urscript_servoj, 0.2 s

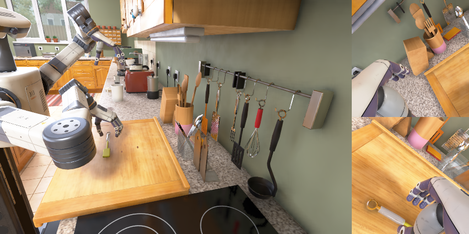R joints 86 40 -78 142 58 -102 97, 399 -91 66, 0 5 -100, 100 -1 0, 47, tips 15 16 125, 21 78 125, 4 78 125, -13 78 122, -28 80 109. L joints 132 37 -79 111 -81 101 -104, 419 100 339, 0 0 -100, -100 0 0, 96, tips 15 12 123, 21 -106 124, 4 -106 125, -13 -107 122, -28 -104 102. Torso joints 639. Base. Camera 466 -865 439, 27 89 -37, 96 -28 3
servoj([1.4961, 0.6974, -1.3656, 2.4854, 1.0045, -1.7802, 1.6911]) # right
rq_move(129) # right
set_thumb([0.015, 0.016, 0.125]) # right
set_index([0.021, 0.078, 0.125]) # right
set_middle([0.004, 0.078, 0.125]) # right
set_ring([-0.013, 0.078, 0.122]) # right
set_little([-0.028, 0.080, 0.109]) # right
servoj([2.3093, 0.6425, -1.3843, 1.9402, -1.4115, 1.7685, -1.8206]) # left
rq_move(0) # left
set_thumb([0.015, 0.012, 0.123]) # left
set_index([0.021, -0.106, 0.124]) # left
set_middle([0.004, -0.106, 0.125]) # left
set_ring([-0.013, -0.107, 0.122]) # left
set_little([-0.028, -0.104, 0.102]) # left
set_torso([0.639])
set_base([0.000, 0.000, 0.0000])

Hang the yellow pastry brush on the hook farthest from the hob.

servoj([1.4565, 0.7055, -1.4201, 2.5014, 0.9286, -1.7612, 1.7082]) # right
rq_move(154) # right
set_thumb([0.015, 0.020, 0.125]) # right
set_index([0.021, 0.074, 0.125]) # right
set_middle([0.004, 0.073, 0.125]) # right
set_ring([-0.013, 0.074, 0.122]) # right
set_little([-0.028, 0.074, 0.109]) # right
servoj([2.3082, 0.6431, -1.3850, 1.9420, -1.4123, 1.7674, -1.8194]) # left
set_base([0.000, 0.000, -0.0003])
